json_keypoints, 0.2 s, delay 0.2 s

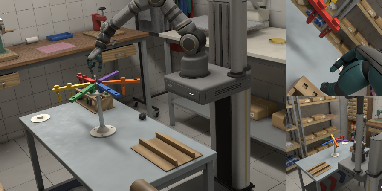R 422 -334 217, 0 2 -100, 100 2 0, 16, tips 13 20 104, 13 59 106, 5 37 62. Base. Camera 1199 1418 775, -48 -81 -35, -84 54 -9
{"arm": {"points": [421.3, -336.5, 336.8, 403.8, -334.4, 216.8, 439.4, -333.6, 216.9], "thumb": [13.0, 19.6, 104.5], "index": [13.1, 58.7, 105.9], "middle": [5.2, 37.1, 61.6]}, "base": [0.0, 0.0, 0.000]}

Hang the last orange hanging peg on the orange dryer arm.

{"arm": {"points": [381.4, -378.3, 242.1, 363.1, -377.7, 122.2, 398.5, -376.9, 122.0], "thumb": [13.2, 19.1, 104.5], "index": [13.0, 58.5, 105.9], "middle": [5.2, 36.1, 62.5]}, "base": [0.2, -0.2, 0.000]}
